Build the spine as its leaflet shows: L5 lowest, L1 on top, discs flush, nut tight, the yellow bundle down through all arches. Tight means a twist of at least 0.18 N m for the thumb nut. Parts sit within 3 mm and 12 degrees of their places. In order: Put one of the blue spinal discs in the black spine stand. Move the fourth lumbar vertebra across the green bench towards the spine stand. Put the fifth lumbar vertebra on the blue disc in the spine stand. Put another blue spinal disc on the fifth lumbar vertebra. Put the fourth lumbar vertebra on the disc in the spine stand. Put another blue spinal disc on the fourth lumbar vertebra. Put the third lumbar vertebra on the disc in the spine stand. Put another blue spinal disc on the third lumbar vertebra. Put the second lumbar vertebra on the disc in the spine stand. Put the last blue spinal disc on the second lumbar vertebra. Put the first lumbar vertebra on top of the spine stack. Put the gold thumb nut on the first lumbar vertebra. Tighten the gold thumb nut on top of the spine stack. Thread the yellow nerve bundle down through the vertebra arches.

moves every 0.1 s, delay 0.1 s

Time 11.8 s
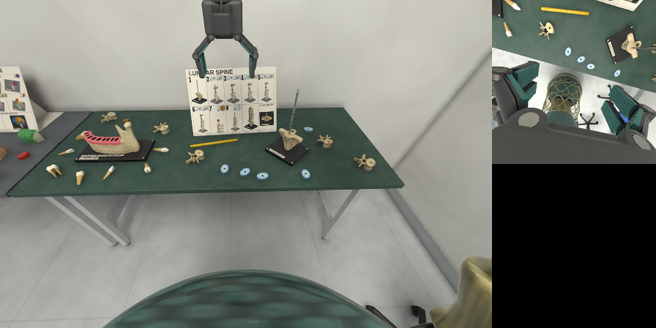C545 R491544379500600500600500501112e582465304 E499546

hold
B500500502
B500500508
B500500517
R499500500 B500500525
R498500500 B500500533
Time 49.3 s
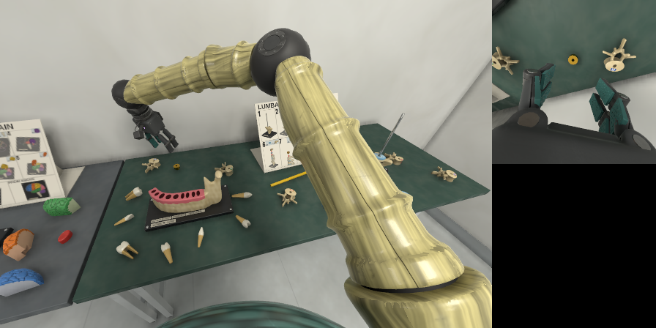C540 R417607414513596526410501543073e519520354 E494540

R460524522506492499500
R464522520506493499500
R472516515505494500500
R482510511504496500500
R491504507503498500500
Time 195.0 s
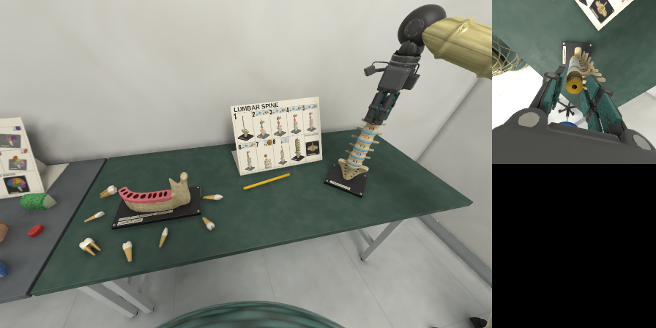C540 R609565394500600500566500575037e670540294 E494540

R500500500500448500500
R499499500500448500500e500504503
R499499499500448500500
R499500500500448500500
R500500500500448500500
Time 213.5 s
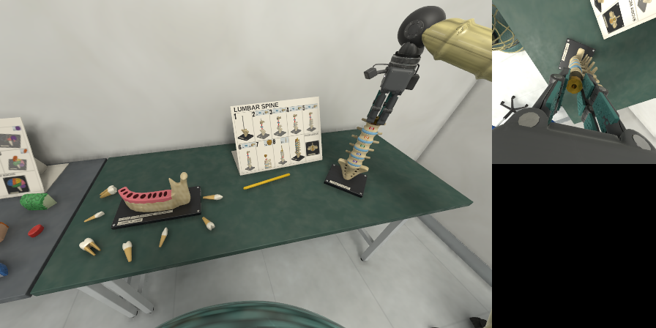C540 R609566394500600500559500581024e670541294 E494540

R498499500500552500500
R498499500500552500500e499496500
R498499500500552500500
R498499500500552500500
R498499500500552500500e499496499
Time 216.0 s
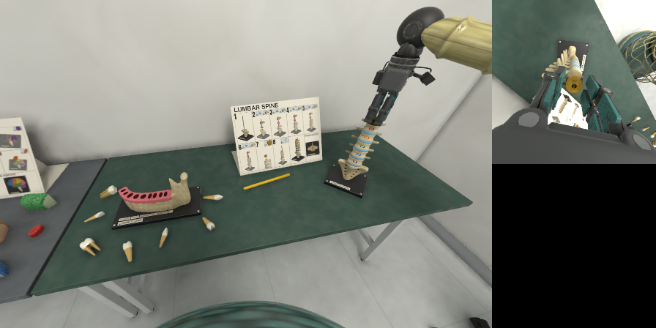C540 R609567394500600500432500427037e668533292 E494540

R499499499500453500500
R499500500500450500500
R499500500500449500500e501506502
R499499499500449500500
R500500499500449500500
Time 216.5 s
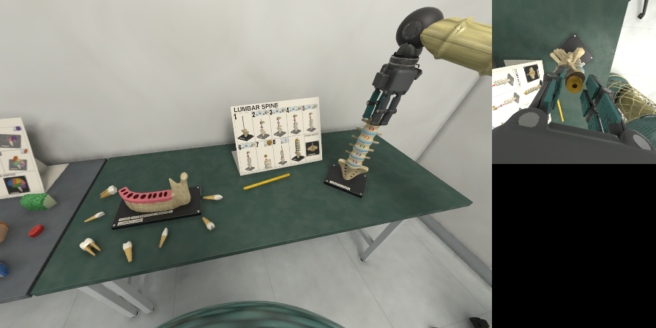C540 R609567394500600500498500400037e669535293 E494540

R500500499500449500500e501506502
R499500499500449500500
R499499500500449500500
R499499500500449500500e501505502
R499499499500449500500
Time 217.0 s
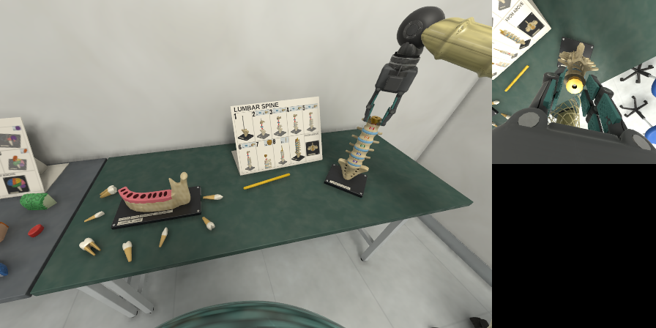C540 R609566394500600500581500441037e669537293 E494540

R500500500500450500500
R500499500500450500500e501506502
R499499500500449500500
R499500499500449500500
R499500499500449500500
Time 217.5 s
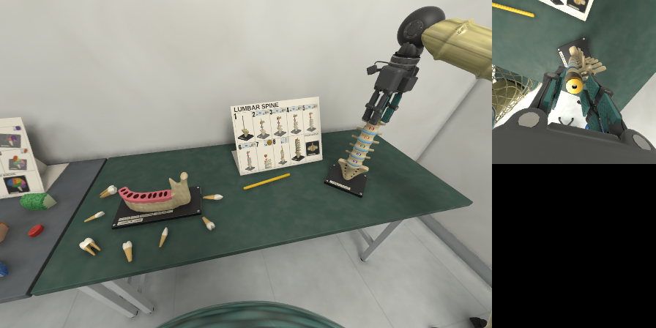C540 R609566394500600500595500532037e670541295 E494540

R500500499500449500500e501506502
R500500500500449500500
R500500500500449500500
R499499500500449500500
R499498500500449500500e500504503
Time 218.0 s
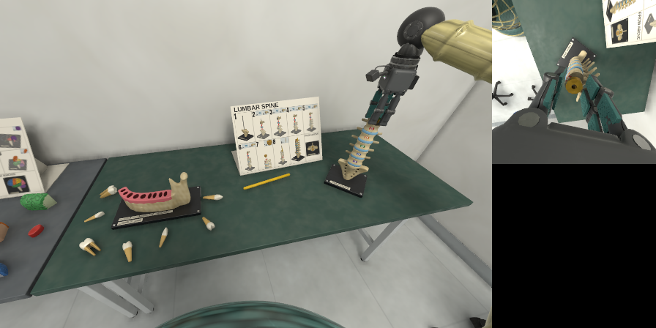C540 R609567394500600500519500598037e670542295 E494540

R499499500500450500500
R500500500500450500500
R500500500500449500500
R499499500500449500500e500505502
R499499500500449500500
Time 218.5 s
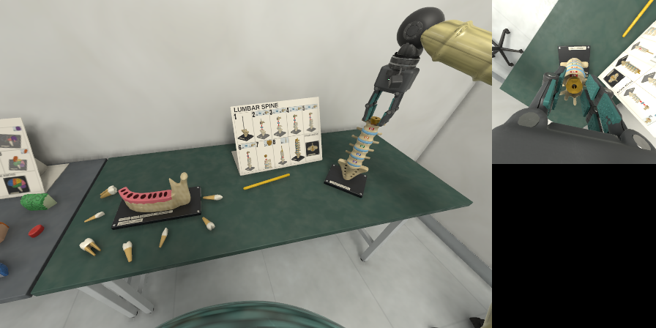C540 R609567394500600500438500578037e670544296 E494540

R499500500500459500500
R499499500500479500500
hold
hold
R499500499500500500462
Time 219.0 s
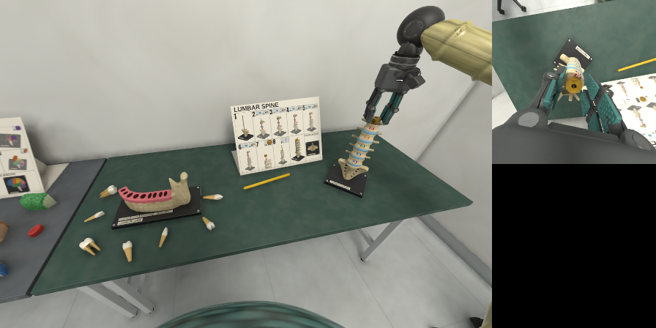C540 R609566394500600500403500523037e670544296 E494540

hold
hold
hold
hold
hold
R499499500500522500500
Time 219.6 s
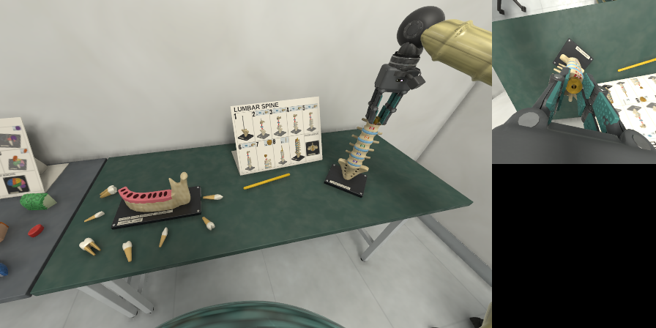C540 R609566394500600500403500522024e670545296 E494540

R499500500500543500500e500500500
R499500500500550500500
R499500500500550500500
R499500499500550500500
R499500499500551500500e500498499
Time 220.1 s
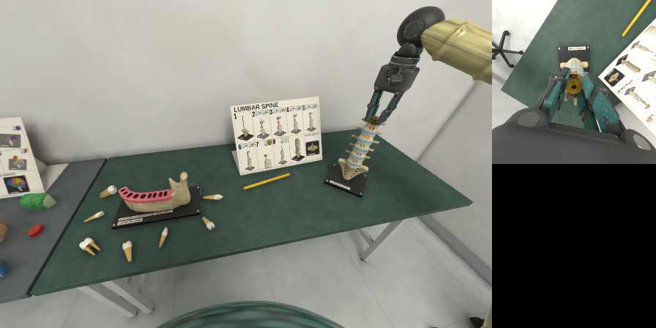C540 R609566394500600500439500579024e670543296 E494540

R499500499500551499500
R499500499500550499500
R499500499500550500500e500498499
R499500499500551500500
R499500499500551500500
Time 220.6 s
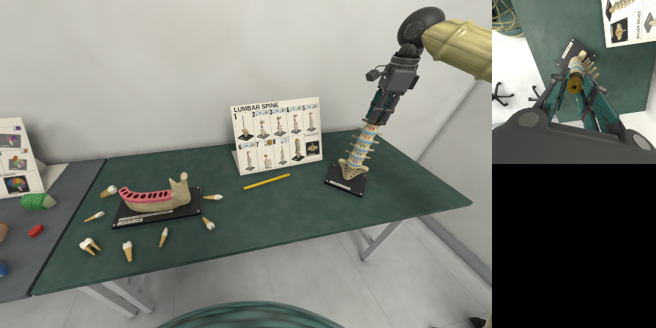C540 R609567394500600500538500592024e670542295 E494540

R498500499500551500500e499498500
R498500499500551499500
R498499499500551500500
R498499499500550500500e499497500
R498499499500550500500
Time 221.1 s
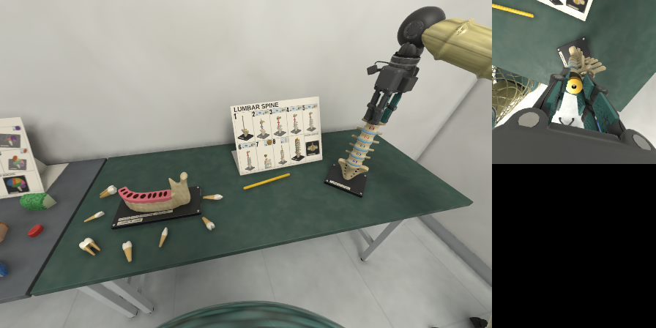C540 R609566394500600500598500522024e670540294 E494540

R498499500500551500500
R498500500499551500500e499496500
R498500500499551500500
R498500500500548500500
R498499500500533499500
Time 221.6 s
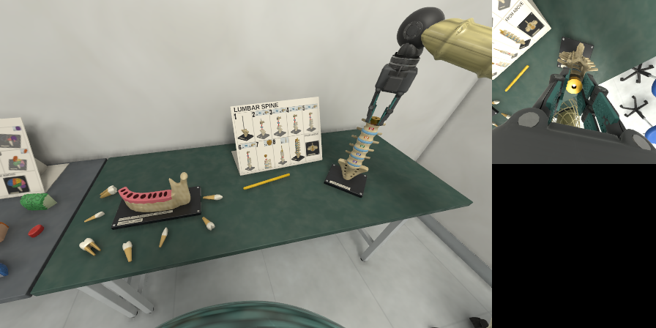C540 R609567394500600500575500434024e669538294 E494540

R498499500500516499500
R498499500500508500500
R498499500500506500500
R498499500500506500500e500503502
R498499500500507500500
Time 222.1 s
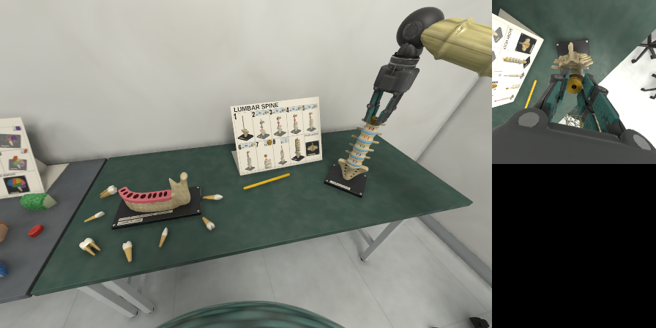C540 R609567394500600500555500417024e669536293 E494540

R498499500500507500500
R498499500500506500500
R498499500500506500500
R498499500500506500500
R498499500500506500500
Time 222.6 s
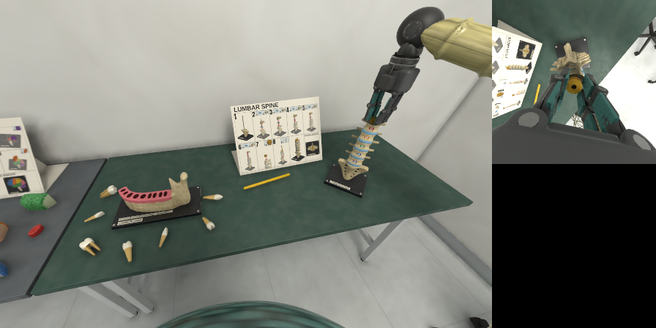C540 R609566394500600500544500410024e669537293 E494540

R498499500500507500500
R498499500500507500500
R498499500500506500500
R498499500500506500500
R498499500500506500500
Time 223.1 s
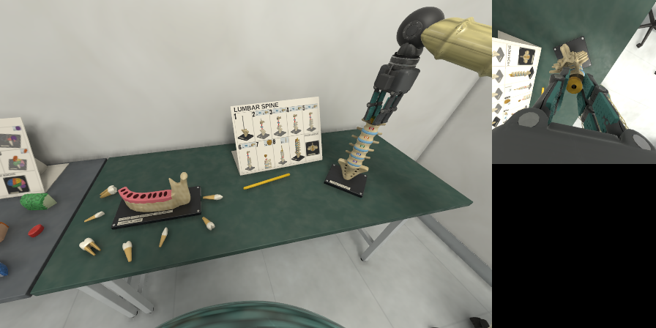C540 R609566394500600500533500406024e669536293 E494540

R498499500500507500500
R498499500500507500500
R498499500500506500500
R498499500500506500500
R498499500500507500500
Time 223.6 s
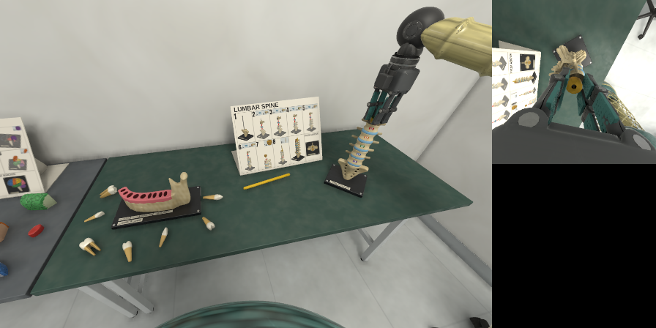C540 R609567394500600500522500402024e669536293 E494540

R498499500500507500500
R498499500500506500500
R498499500500507500500
R498499500500512500500
R498499500500516500500e500501501
